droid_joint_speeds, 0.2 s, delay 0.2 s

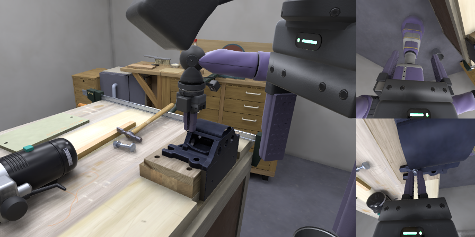R joints 15 77 -5 70 75 -94 122, 273 -489 1041, -1 1 -100, -65 76 1, 7. L joints 103 12 -71 88 -80 112 -100, 328 -14 1221, 0 0 -100, 0 -100 0, 68. Torso joints 480. Camera 442 103 1313, -21 -90 -38, -98 21 3

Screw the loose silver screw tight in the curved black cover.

[-0.11, -0.02, 0.14, 0.01, -0.03, 0.02, 0.78, 0.84, 0.00, 0.00, 0.00, 0.00, 0.00, 0.00, 0.00, 0.00, 0.000]
